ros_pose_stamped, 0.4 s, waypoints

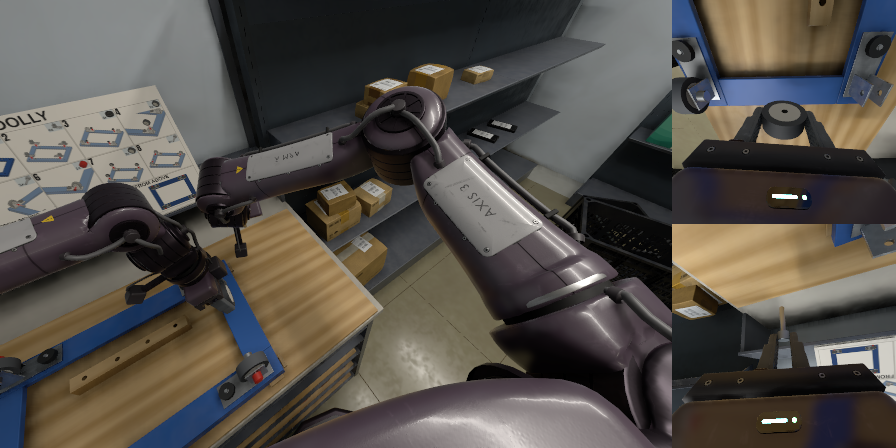R 661 54 171, 71 3 -71, -4 100 0, 16. L 458 120 126, 4 -15 -99, 98 19 1, 59. Base. Camera 132 -26 643, 63 -23 -74, -34 -94 0
right_pose: {position: {x: 0.6612, y: 0.0543, z: 0.1712}, orientation: {x: -0.016, y: 0.923, z: 0.008, w: 0.383}}
right_gripper: {position: 0.0164}
left_pose: {position: {x: 0.4582, y: 0.1204, z: 0.1261}, orientation: {x: 0.634, y: 0.769, z: -0.046, w: 0.066}}
left_gripper: {position: 0.0588}
base: {forward: 0.0000, left: 0.0000, turn_left: 0.000}

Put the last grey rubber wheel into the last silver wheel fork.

right_pose: {position: {x: 0.6614, y: 0.0548, z: 0.1717}, orientation: {x: -0.016, y: 0.923, z: 0.008, w: 0.384}}
right_gripper: {position: 0.0000}
left_pose: {position: {x: 0.5047, y: 0.1406, z: 0.1460}, orientation: {x: 0.804, y: 0.581, z: -0.064, w: 0.110}}
left_gripper: {position: 0.0488}
base: {forward: 0.0001, left: -0.0002, turn_left: 0.000}
